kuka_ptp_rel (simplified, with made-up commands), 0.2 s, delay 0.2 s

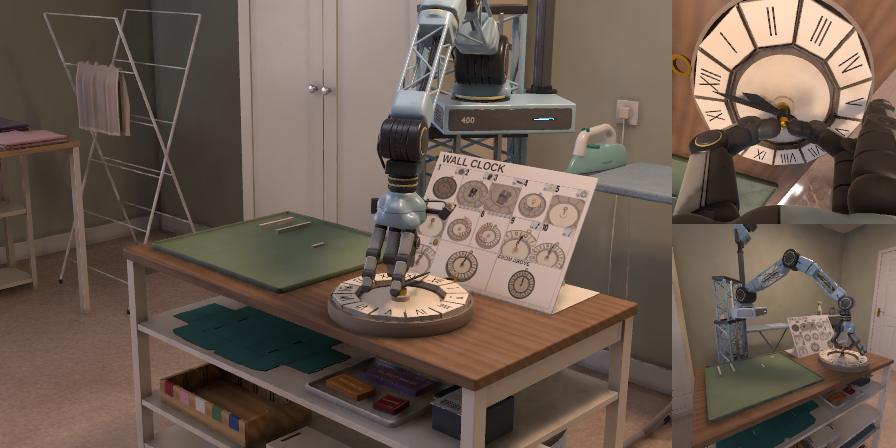R joints 20 60 -4 74 4 46 2, 812 -321 86, 0 -1 -100, 89 -47 0, 7, tips 0 -16 157, 30 113 167, 0 14 160, -30 111 167. Torso joints 621. Base. Camera 2711 -592 708, -96 7 -26, 7 100 0

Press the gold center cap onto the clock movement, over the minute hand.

PTP_REL {A1 -0.15, A2 -0.29, A3 -0.02, A4 0.19, A5 0.00, A6 0.10, A7 0.13}
GRIP(0.0)
